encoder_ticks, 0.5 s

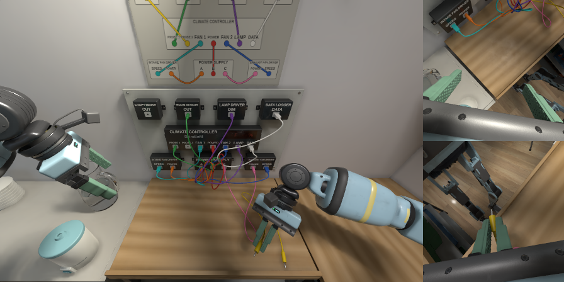R joints 87 48 -76 111 114 -83 -81, 347 -134 127, -50 44 -74, 65 76 1, 10. L joints 84 59 -34 123 94 -103 3, 429 269 301, 21 -30 -93, -81 -58 0, 110. Torso joints 446. Base. Head 0 34. Camera 180 0 579, 83 0 -55, 0 -100 0
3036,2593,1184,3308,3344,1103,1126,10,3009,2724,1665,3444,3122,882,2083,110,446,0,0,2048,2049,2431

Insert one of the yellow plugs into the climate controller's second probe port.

3037,2638,1209,3476,3182,1361,1610,0,3009,2724,1665,3444,3121,881,2084,110,446,0,0,2048,2049,2430
